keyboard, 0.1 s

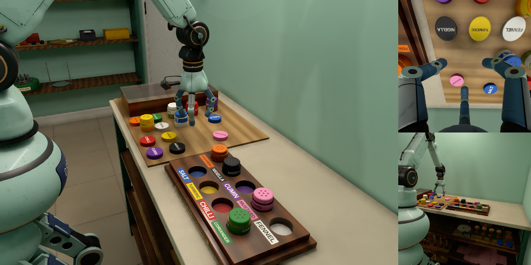R -15 400 858, 1 100 -1, 10 0 99, 76, tips 0 -46 146, 40 23 146, -40 23 146. Base. Camera 494, 0 47 88, 100 0 0

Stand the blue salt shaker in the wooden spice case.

> a10 w21
